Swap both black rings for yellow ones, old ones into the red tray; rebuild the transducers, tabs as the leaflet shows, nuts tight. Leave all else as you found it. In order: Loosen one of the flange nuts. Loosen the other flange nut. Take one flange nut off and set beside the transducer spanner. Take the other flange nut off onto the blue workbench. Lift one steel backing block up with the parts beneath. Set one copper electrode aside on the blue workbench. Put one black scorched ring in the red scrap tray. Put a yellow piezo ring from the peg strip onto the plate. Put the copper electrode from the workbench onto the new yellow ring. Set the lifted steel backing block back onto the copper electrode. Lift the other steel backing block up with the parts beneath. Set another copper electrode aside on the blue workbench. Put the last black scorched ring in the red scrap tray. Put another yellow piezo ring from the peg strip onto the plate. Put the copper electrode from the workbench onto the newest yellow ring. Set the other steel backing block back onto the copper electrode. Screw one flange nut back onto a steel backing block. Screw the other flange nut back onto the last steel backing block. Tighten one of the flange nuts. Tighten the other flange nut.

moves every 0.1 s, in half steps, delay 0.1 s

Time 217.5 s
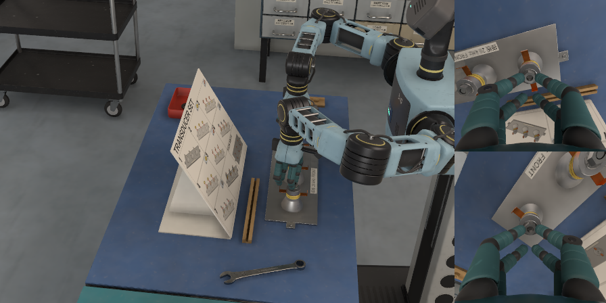C535 R556765661501600500413501451013t518486631i519515631m481508629r481490630e582712732 L547765599500600500456500410013t519514631i519484631m481489630r481511629e579696530

R527500502500662500500t501509497 L523498515500662500500
R528500495502666500500m500497499r500503498e503494504 L526500510500666502500
R527500490502668500500e497490496 L527500506500666502500
R524500486502668500500e495488493 L528500499500666502500
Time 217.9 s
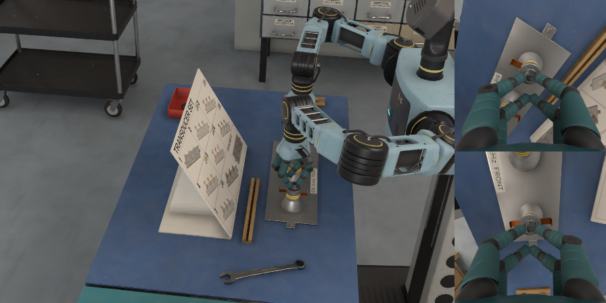C535 R560765661501600500405501531012t519486631i519514631m481505628r481492628e584712734 L550765602500600501404500472012t518514631i519485631m481493628r481506628e578697531

R519500481500668500500e492488489 L527500494500666500500
R515500477500668500500 L524500488498666500500
R508500474500666500500 L521500482498668500500
R504500473502666500500 L519500479498668500500
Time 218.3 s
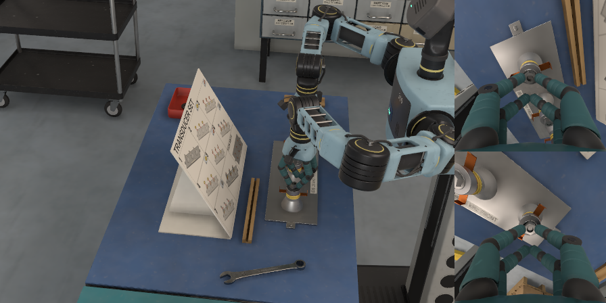C535 R563765659500600500463500593012t519486631i519514631m481505628r481492628e583710733 L554765601500600500417500556012t518514631i519485631m481493628r481506628e579699530

R498500474502668500500 L514500473500666500500
R492500475502668500500e484488476 L508500472500666500500e516514475
R488500478500668500500e486486478 L501500471500666500500e517512477
R483500483500668502500 L495500472500666500500e515512479
